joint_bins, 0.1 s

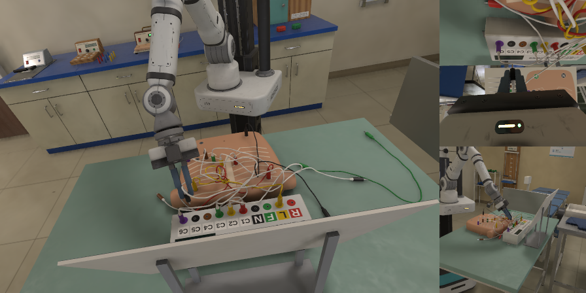R joints -11 37 101 72 20 -94, 706 195 945, 48 42 -77, -65 76 1, 11. Torso joints 499. Base. Camera 992 486 1374, -67 -41 -62, -42 90 -14

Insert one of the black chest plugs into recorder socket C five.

128 132 129 142 128 113 0 128 128 128 128
